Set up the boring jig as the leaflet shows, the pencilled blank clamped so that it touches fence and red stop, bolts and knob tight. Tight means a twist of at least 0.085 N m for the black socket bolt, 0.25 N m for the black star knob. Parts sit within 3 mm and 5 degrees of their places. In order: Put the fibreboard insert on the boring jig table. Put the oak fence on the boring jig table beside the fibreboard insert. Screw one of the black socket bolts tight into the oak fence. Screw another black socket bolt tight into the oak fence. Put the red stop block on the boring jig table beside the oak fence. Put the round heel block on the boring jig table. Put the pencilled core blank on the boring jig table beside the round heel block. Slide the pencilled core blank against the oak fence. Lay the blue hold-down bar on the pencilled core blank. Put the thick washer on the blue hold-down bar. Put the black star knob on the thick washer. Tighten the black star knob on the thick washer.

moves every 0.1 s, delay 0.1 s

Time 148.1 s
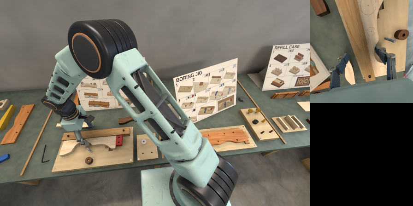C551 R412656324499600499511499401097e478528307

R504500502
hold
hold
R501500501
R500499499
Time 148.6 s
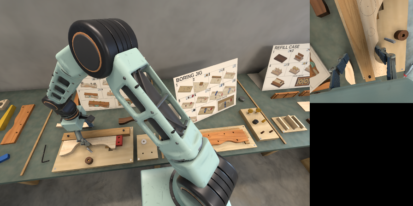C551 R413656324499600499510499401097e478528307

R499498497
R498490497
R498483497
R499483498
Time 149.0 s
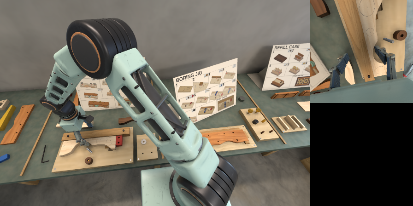C551 R412653323500600499511499401096e478526306

R500488499
R500494500
hold
hold
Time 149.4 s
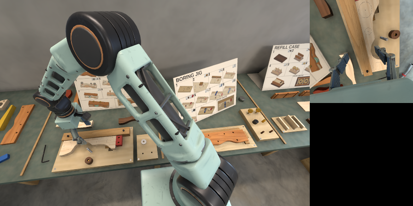C551 R412649322500600499511499401096e479525305

R499494500
R496487501500498500460
R486481504500493500460
R473479508500488500460
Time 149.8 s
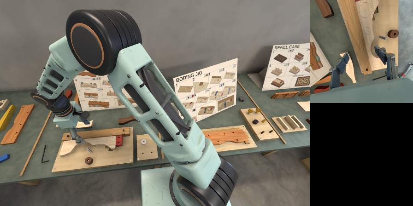C551 R411645323500600499514499401089e480524305

R459484511500482500462
R451491513501477500500
R452496512501477500500
R458499511500481500500
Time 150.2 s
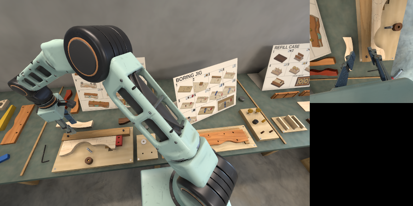C551 R393639328500600500541500409046e470537308

R471501508500487501500
R482501505501492501500
R492500502501496501500
R497500500
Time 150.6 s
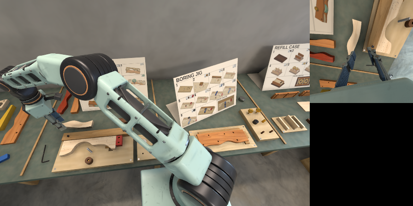C551 R381639330501600500557500418046e463546308

hold
hold
hold
B499503500
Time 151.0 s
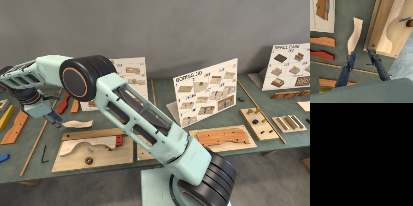C551 R381639330500600500557500418046e463546308

B497508500
B495512500
B494516500
R500500500 B492519500
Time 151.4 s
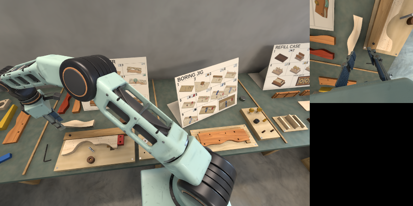C551 R381639330500600500557500418046e463546307

B491523500
B490526500
B489528500
B488530500
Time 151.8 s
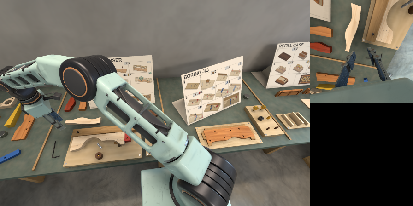C551 R381639330500600500557500418046e462546307

B487533500
B486536500
B485537500
B485537500
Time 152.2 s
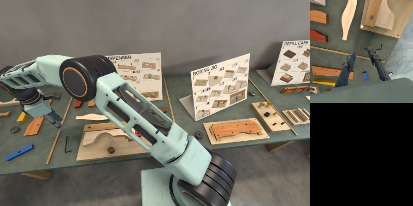C551 R381639331500600500557500418046e462546307

B485538500
B485539500
B485539500
B485538500
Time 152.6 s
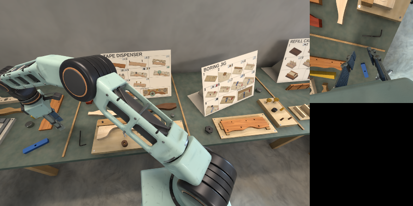C551 R381639331500600500557500418046e461546307

B485537500
B486535500
B487533500
B488531500
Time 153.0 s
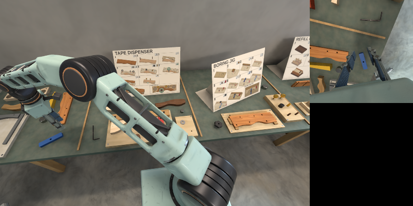C551 R381639331500600500557500418046e462546307

B489529500
B490525500
B491522500
B493519500
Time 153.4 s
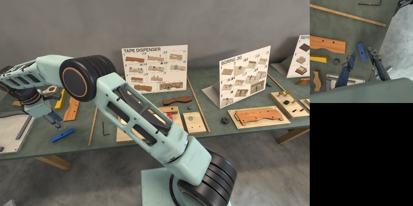C551 R381639331500600500557500418046e462546307

B494516500
B495511500
B497507500
B499504500
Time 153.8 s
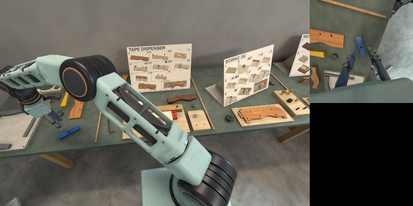C551 R381639331500600500557500418046e463546308

hold
hold
hold
R500505500500500500494
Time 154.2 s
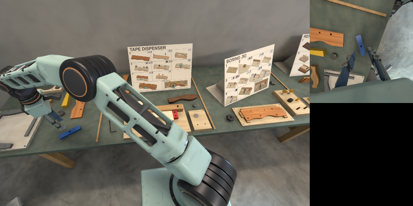C551 R381639331500600500557500418046e463546308

R500512500
R500521500
R499528500
R499534500
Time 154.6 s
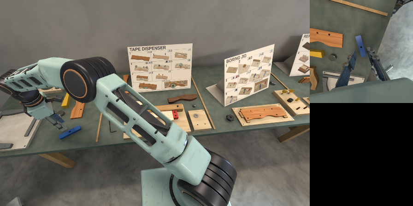C551 R381645331500600500557500418040e462550309

R499534500
R499529500
R499521500
R500513500
